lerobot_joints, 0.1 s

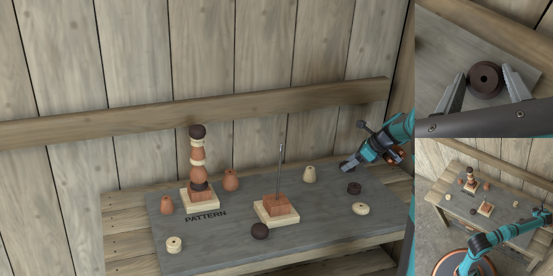R joints 10 10 108 44 59 82, 768 5 816, 26 56 -79, 91 -42 0, 54. Camera -521 342 1602, 87 11 -48, 11 -99 -2
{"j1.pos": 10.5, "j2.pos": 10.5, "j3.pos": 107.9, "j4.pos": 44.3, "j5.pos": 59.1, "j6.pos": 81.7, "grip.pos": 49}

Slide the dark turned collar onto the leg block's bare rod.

{"j1.pos": 10.3, "j2.pos": 10.4, "j3.pos": 107.7, "j4.pos": 43.9, "j5.pos": 59.4, "j6.pos": 82.3, "grip.pos": 31}
